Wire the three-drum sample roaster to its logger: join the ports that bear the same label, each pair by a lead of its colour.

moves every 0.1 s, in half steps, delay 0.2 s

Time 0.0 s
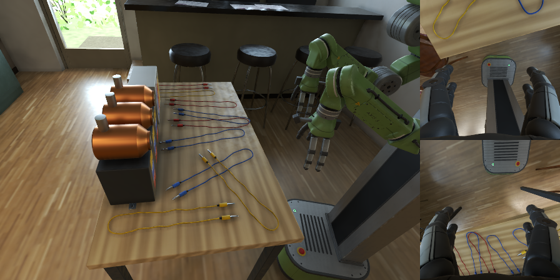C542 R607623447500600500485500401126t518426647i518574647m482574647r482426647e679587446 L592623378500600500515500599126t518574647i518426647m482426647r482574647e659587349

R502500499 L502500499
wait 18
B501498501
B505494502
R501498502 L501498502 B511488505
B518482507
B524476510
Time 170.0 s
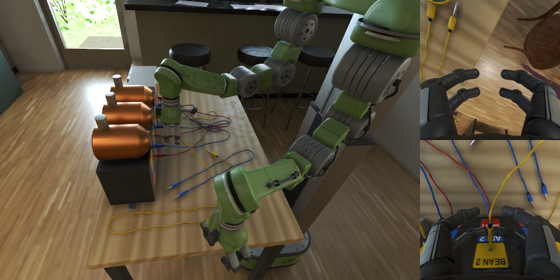C542 R472637403497600499514500401037t518475642i518529644m482511633r482489633e540593440 L518645305500600500559500420034t518525631i518475631m482475630r482525631e577603351

R492500499
R503498503
hold
hold
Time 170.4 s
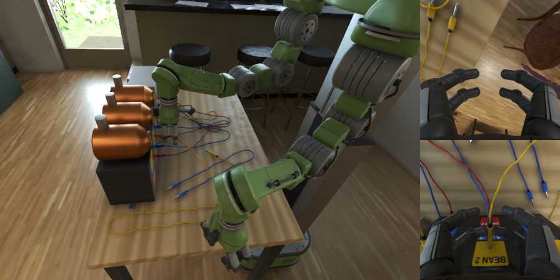C542 R471637403497600499514500401037t518475642i518529644m482511633r482489633e539593439 L519645305500600500559500420034t518525631i518475631m482475630r482525631e577603351

hold
R501498502
hold
hold
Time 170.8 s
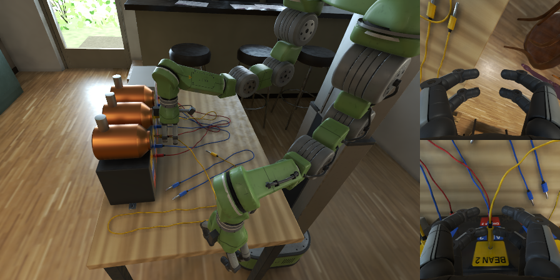C542 R471637403497600499514500401037t518475642i518529644m482511633r482489633e539593440 L518645305500600500559500420034t518525631i518475631m482475630r482525631e577603351

R496498501
R493498501
R487498500
R484498500500500503500
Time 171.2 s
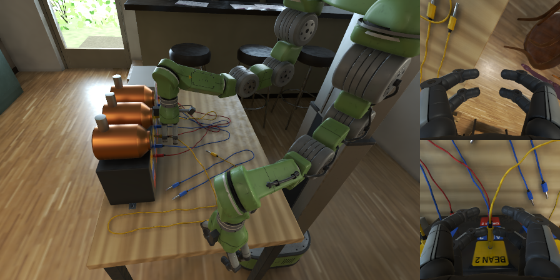C542 R471637403497600499514500401037t518475642i518529644m482511633r482489633e539593439 L518645305500600500559500420034t518525631i518475631m482475630r482525631e577603351

R482498500
R482498500500500506500
R482500500500500506500
R482500500500500506500
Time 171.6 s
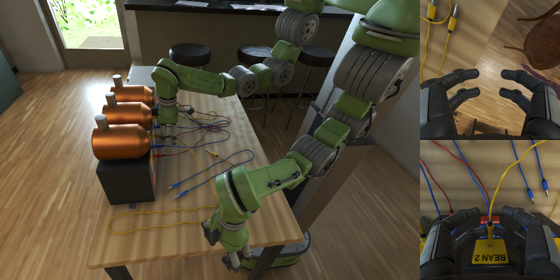C542 R470637403496600499514500401037t518475642i518529644m482511633r482489633e538593439 L519645305500600500559500420034t518524631i518475631m482475630r482525631e577603351

R482500500498500507500
R480500499498500507500
R482502500500500506500
R480500499
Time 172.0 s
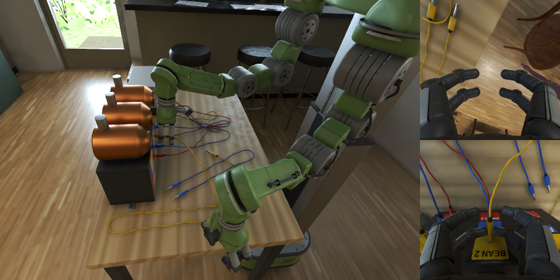C542 R467637402491600498513500401037t518475642i518529644m482511633r482488633e538594439 L519645305500600500559500420034t518525631i518475631m482475630r482525631e577603351

R480500499
R479500500
R484502500
R490500501
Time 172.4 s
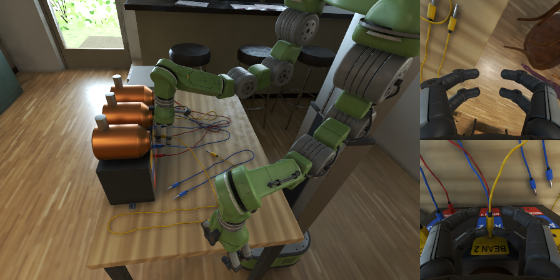C542 R465636402489599498513500401037t518475642i518529644m482510632r482490632e536594438 L519645305500600500559500420034t518525631i518475631m482475630r482525631e577603351

R487500500
R483500499
hold
hold
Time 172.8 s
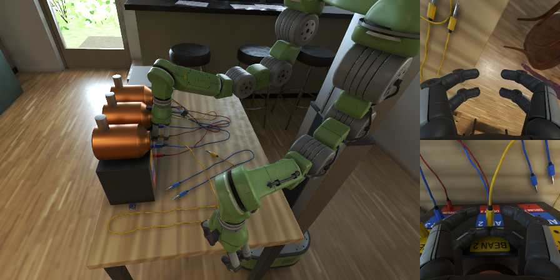C542 R462637402488599498513500401037t518475642i518529644m482508631r482491631e535593438 L519644305500600500560500420034t518524631i518475631m482475630r482525631e577603351

hold
R493500501
R498500501
R501500502
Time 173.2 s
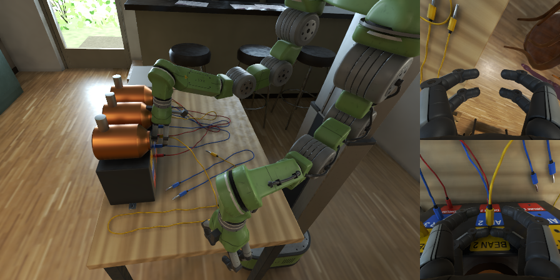C542 R462637402487599498513500401037t518475642i518529644m482508631r482491631e535594438 L519644305500600500559500420034t518525631i518475631m482475630r482525631e577603351

R504500502
hold
hold
hold
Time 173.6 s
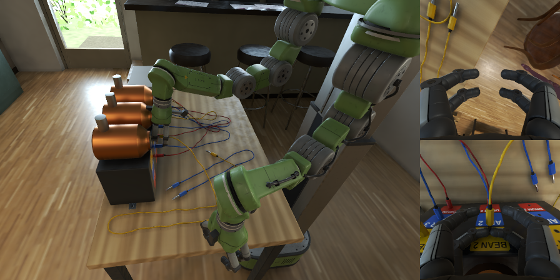C542 R462637402487599498513500401037t518475642i518529644m482508631r482491631e536594438 L518645305500600500559500420034t518525631i518475631m482475630r482525631e577603350

R501502502500500497500t500517489i500509494m500499500r500501500
R504502502500500500500
R504504502500498503500t500513491i500507494
R504504502498498504500t500499496i500501493r500501499
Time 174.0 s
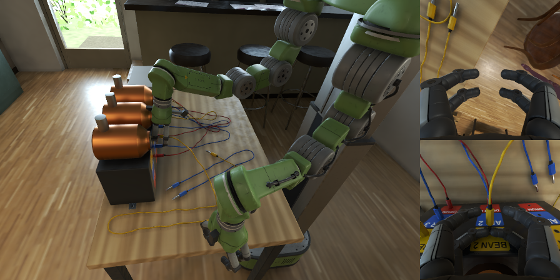C542 R462636402487599498513500401029t518488634i518533640m482508631r482491631e536594438 L518645305500600500559500420034t518524631i518475631m482475630r482525631e577603351

R504504502500500503500t500498498i500497493
Ri500496494
Rt500499500i500496497
Ri500496499r500501500
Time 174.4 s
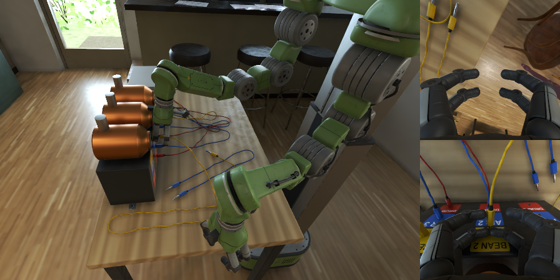C542 R462637402484599498514500401029t518487631i518533632m482508631r482491631e538596439 L518645305500600500559500420034t518525631i518475631m482475630r482525631e577603351

Ri500496500
Ri500494500
Ri500494500
Ri500494500
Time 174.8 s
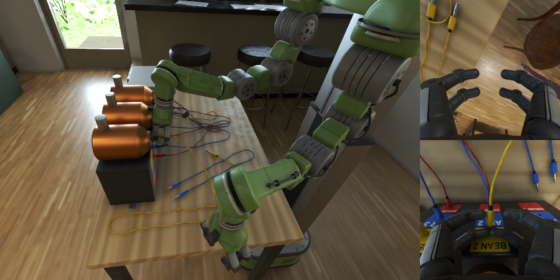C542 R462637402484599498514500401026t518487631i518529631m482508631r482491631e538596439 L518645305500600500559500420034t518525631i518475631m482475630r482525631e577603351

Ri500494500
Ri500494500
Ri500494500
Ri500494500
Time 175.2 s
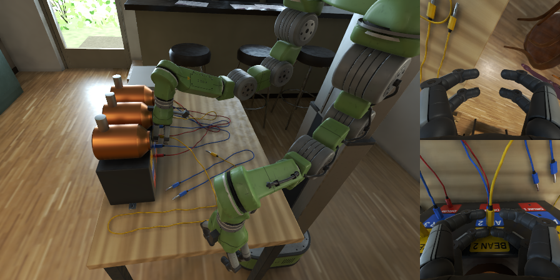C542 R462637402484599498514500401018t518487631i518521631m482508631r482491631e538596439 L518645305500600500559500420034t518525631i518475631m482475630r482525631e577603351

Ri500494500
Ri500494500
Ri500494500
Rt500504498i500494497m500494497r500506497
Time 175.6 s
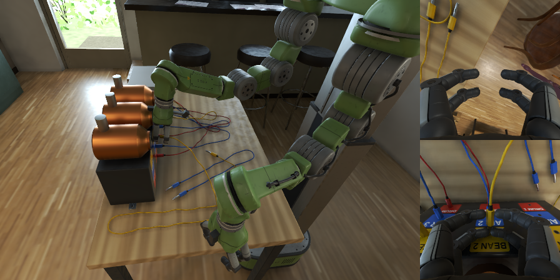C542 R462637402484599498514500401012t518487631i518515631m482508631r482491631e538596439 L518645305500600500559500420034t518524631i518475631m482475630r482525631e577603351

Ri500495496
hold
Rm500494497
Ri500495497r500507496
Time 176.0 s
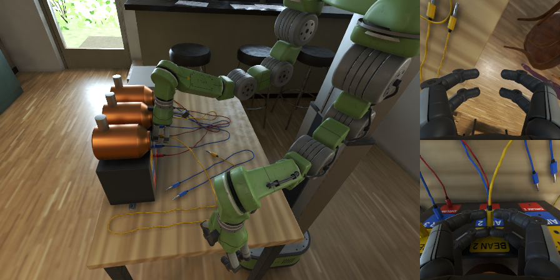C542 R462637402484599498514500401009t518488631i518513631m482507631r482491631e538596439 L518645305500600500559500420034t518525631i518475631m482475630r482525631e577603351

Rt500504498i500494497m500493496r500508496
Ri500495498m500494497r500507497
Rt500501499i500498499m500498499r500502499
Rt500499500i500501500m500501500r500499500
Rt500498500i500501500r500498500
Rt500498500i500502500m500502500r500498500
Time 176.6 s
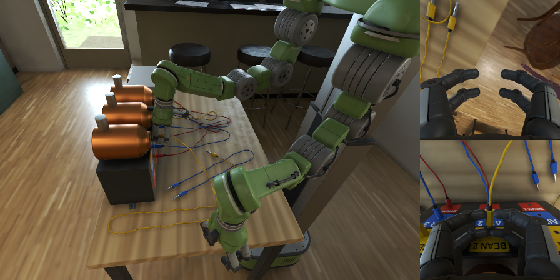C542 R463637402484599498514500401011t518487630i518514631m482508630r482490630e538596439 L518645305500600500559500420034t518525631i518475631m482475630r482525631e577603351

R503500503t500497500i500503500m500503500r500497500
Rt500494500i500506500m500508500r500493500
Rt500494500i500507500m500512500r500492500
Rt500496500i500504500m500509500r500493500
Rt500499500i500501500
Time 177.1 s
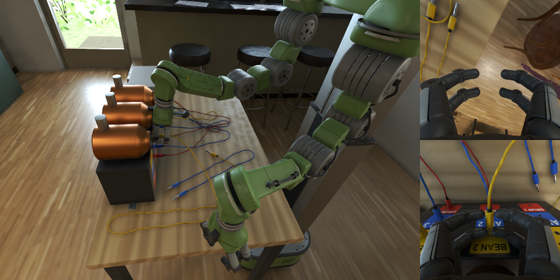C542 R463637402485599498514500401020t518482630i518518631m482513630r482485630e538596439 L518645305500600500559500420034t518524631i518475631m482475630r482525631e577603351

hold
hold
hold
hold
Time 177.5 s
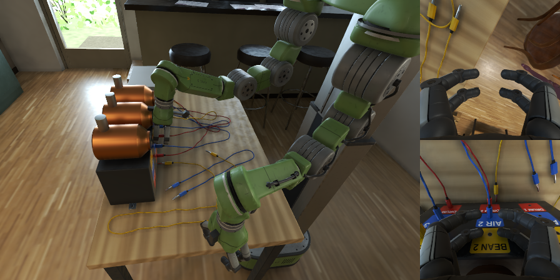C542 R463637402485599498514500401024t518480630i518520631m482520631r482480631e538596439 L518645305500600500559500420034t518524631i518475631m482475630r482525631e577603351

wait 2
R504500502
R514502504
R524504506
R529506506
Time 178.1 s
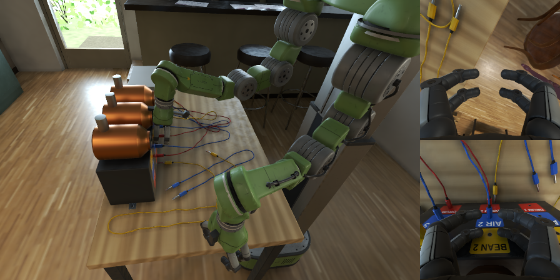C542 R463637402485599498514500401024t518480630i518520631m482520631r482480631e538596439 L518645305500600500559500420034t518525631i518475631m482475630r482525631e577603351

R531506505
R531506505
R529506506
R518504506
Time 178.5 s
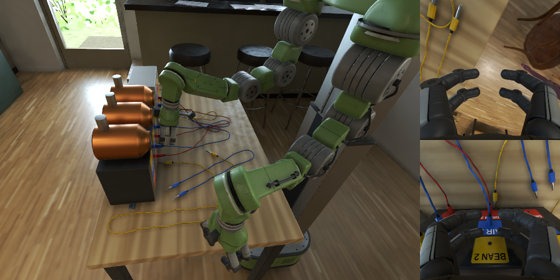C542 R469639402484599498514500401024t518480630i518520631m482520631r482480631e542598440 L518645305500600500559500420034t518525631i518475631m482475630r482525631e577603351

hold
hold
hold
hold
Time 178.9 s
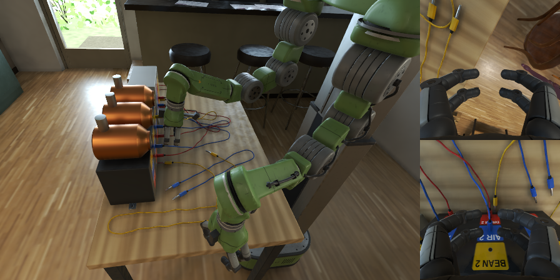C542 R472640403484599498514500401024t518480630i518520631m482520631r482480631e545600441 L518645305500600500559500420034t518525631i518475631m482475630r482525631e577603351

R510502499t500495500i500504500m500505500r500495500
R520508499500502497500
R539516496499506493500m500504500r500496500
R554522493499508490500
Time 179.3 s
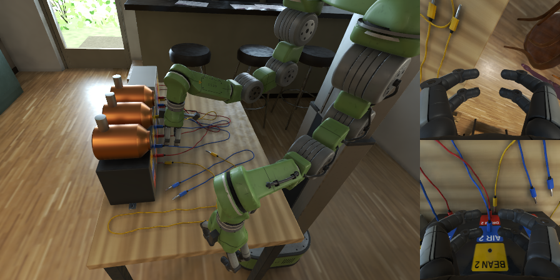C542 R473641403485599498513500401030t518477630i518523631m482523631r482477631e546601442 L518645305500600500559500420034t518524631i518475631m482475630r482525631e577603351

R565538489502510487500
R565554489503510485500
R550566491501510486500
R533570495500510487500
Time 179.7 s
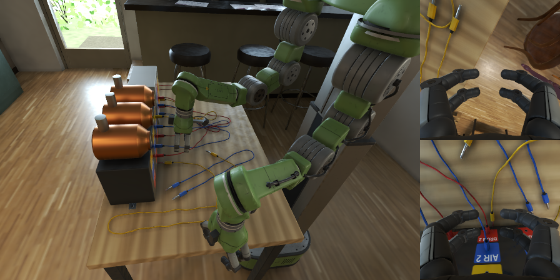C542 R485648400493600500507500400033t518475630i518524631m482525631r482475631e551604442 L518645305500600500559500420034t518525631i518475631m482475630r482525631e577603351

R517554498
R508536501499502496500
R504520502
R503510503
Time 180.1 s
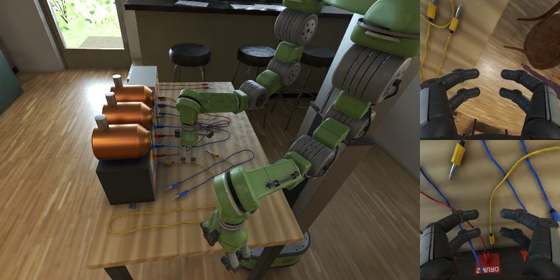C542 R490659399499600500502500400033t518475630i518524631m482525631r482475631e553608443 L518645305500600500559500420034t518524631i518475631m482475630r482525631e577603351

hold
hold
hold
R501506502t500506500i500495500m500495500r500505500
R501516502
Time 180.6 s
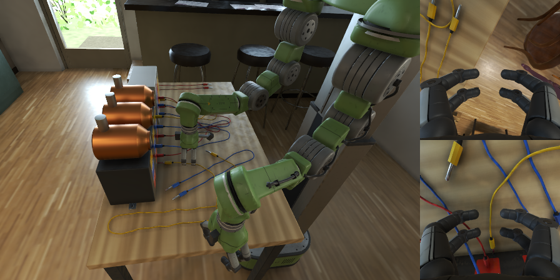C542 R490661399500600500502500400033t518475630i518524631m482525631r482475631e553609443 L518645305500600500559500420034t518524631i518475631m482475630r482525631e577603351

R501526502500502500500i500495500m500495500r500505500
R501530502t500503500i500495500m500495500r500505500
R503532503i500495500m500495500r500505500
R504528502t500502500i500495500m500495500r500505500
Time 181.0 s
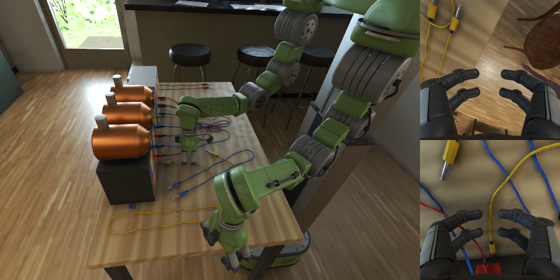C542 R490666399500600500501500400022t518481631i518519631m482519631r482481631e553611443 L518645305500600500559500420034t518525631i518475631m482475630r482525631e577603351

R501518502t500503500i500495500m500495500r500505500
R501510502t500503500i500495500m500495500r500505500
Rt500504500i500495500m500495500r500505500
Rt500504500i500495500m500495500r500505500
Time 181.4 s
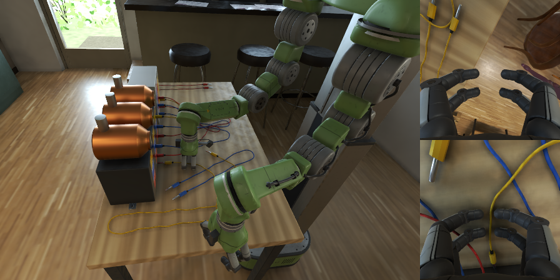C542 R490670399500600500501500400013t518484631i518513631m482513631r482487631e553613443 L518645305500600500559500420034t518525631i518475631m482475630r482525631e577603351

Rt500504500i500495500m500495500r500505500
Rt500504500i500495500m500495500r500505500
Rt500504500i500495500m500495500r500505500
Rt500504500i500495500m500495500r500505500
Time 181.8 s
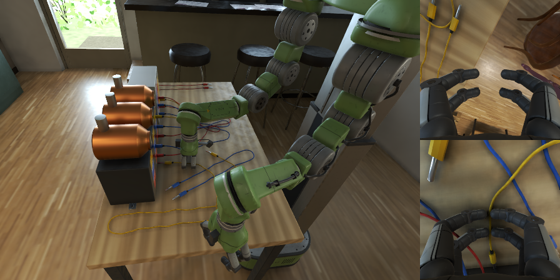C542 R490670399500600500501500400003t518488630i518508630m482508630r482491630e553613443 L518645305500600500559500420034t518525631i518475631m482475630r482525631e577603351

Rt500504500i500495500m500495500r500505500
R503504503t500505499i500495499m500499499r500501499
Rt500501499i500498499m500498499r500503499
Rt500510493i500485490m500485490r500515490
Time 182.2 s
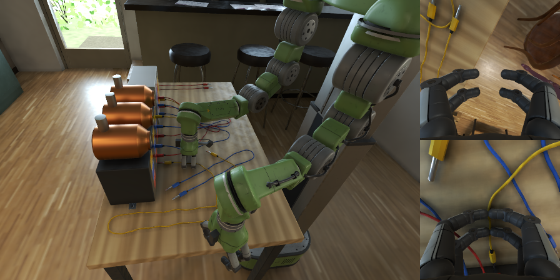C542 R490670399499600500501500400000t518491632i518505632m482507632r482492632e553613443 L518645305500600500559500420034t518524631i518475631m482475630r482525631e577603351

Rt500517486i500475479m500474479r500526479
Rt500523480i500469469m500467469r500532469
Rt500522481m500468470r500532470
Ri500469470
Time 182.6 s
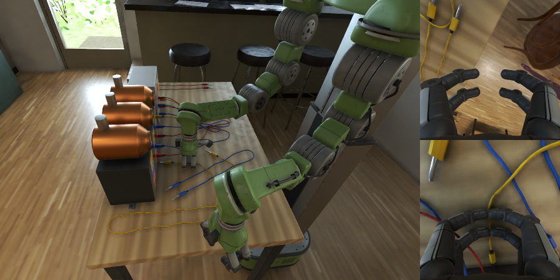C542 R490670399500600500501500400000t518492631i518504631m482507631r482493631e553613443 L518645305500600500559500420034t518525631i518475631m482475630r482525631e577603351

Ri500469471r500532471
Rt501522482
R503502503
R504494502
R507486499499502498500
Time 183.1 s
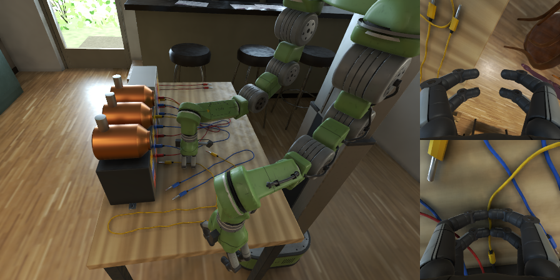C542 R490670399500600500501500400000t518492631i518505631m482507631r482493631e553613443 L518645305500600500559500420034t518525631i518475631m482475630r482525631e577603351

R515484493500508500500i500469470
R527486485500514500500
R539492477500520500500
R543494473500522500500
